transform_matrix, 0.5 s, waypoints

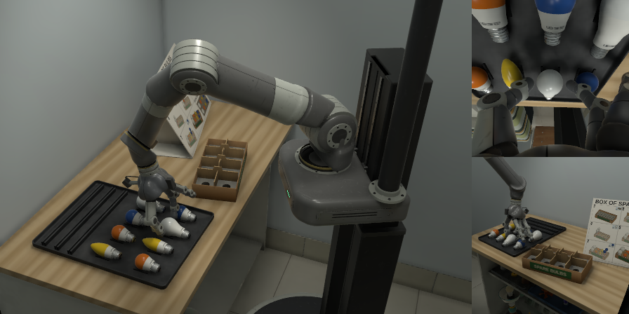R 478 -112 51, -23 13 -96, -48 -88 0, 60, tips 0 -43 176, 30 125 156, 0 40 178, -30 125 157. Base. Camera 455 1196 1160, -11 -82 -56, -99 12 3
matrix: 0.846 -0.480 -0.230 0.478 -0.463 -0.877 0.126 -0.112 -0.262 0.000 -0.965 0.051; gripper: 0.060; thumb: 0.000 -0.043 0.176; index: 0.030 0.125 0.156; middle: 0.000 0.040 0.178; ring: -0.030 0.125 0.157
base: 0.000 0.000 0.000

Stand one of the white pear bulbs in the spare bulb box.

matrix: 0.847 -0.481 -0.228 0.477 -0.465 -0.877 0.125 -0.111 -0.260 0.000 -0.966 0.050; gripper: 0.054; index: 0.030 0.124 0.157; middle: 0.000 0.039 0.178; ring: -0.030 0.125 0.156
